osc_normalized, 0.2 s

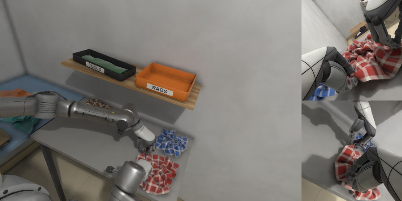R 455 -229 49, 3 0 -100, 100 -5 3, 0, tips 19 49 132, 25 59 135, 6 55 133, -11 54 131. L 598 -196 49, 1 -2 -100, -7 100 -2, 0, tips 18 -45 133, 24 -59 135, 7 -60 135, -11 -54 132. Base. Camera 62 -352 752, 78 25 -57, 38 -91 13

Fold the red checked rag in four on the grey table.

[0.002, 0.000, 0.003, 0.001, 0.001, 0.007, 1.00, 0.000, 0.000, 0.000, 0.000, 0.000, 0.000, 0.000, 0.000, 0.000, 0.000, 0.000, 0.000, 0.001, 0.005, 0.006, 0.001, 0.001, 0.007, 1.00, 0.000, 0.000, 0.006, 0.000, 0.000, 0.000, 0.000, 0.000, 0.000, 0.000, 0.000, 0.000, 0.000, 0.000, 0.000]
